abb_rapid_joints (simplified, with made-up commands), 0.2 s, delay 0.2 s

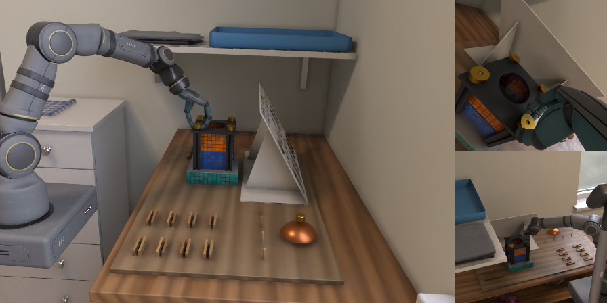R joints -54 21 -4 87 -32 51 64, 431 357 996, -2 1 -100, 100 5 -2, 18, tips 14 24 104, 20 55 106, 5 55 106. Torso joints 495. Base. Camera 601 -832 1344, -6 94 -34, 100 7 3
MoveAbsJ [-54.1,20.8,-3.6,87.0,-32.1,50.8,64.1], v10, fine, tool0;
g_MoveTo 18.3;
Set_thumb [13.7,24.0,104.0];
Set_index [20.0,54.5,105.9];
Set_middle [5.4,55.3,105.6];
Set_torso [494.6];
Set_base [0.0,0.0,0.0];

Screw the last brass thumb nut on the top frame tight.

MoveAbsJ [-61.1,42.3,-10.5,54.7,-29.3,89.9,100.5], v800, fine, tool0;
g_MoveTo 3.1;
Set_thumb [14.2,33.7,101.3];
Set_index [19.0,47.5,103.9];
Set_middle [5.3,47.5,102.7];
Set_base [0.0,-0.1,0.0];
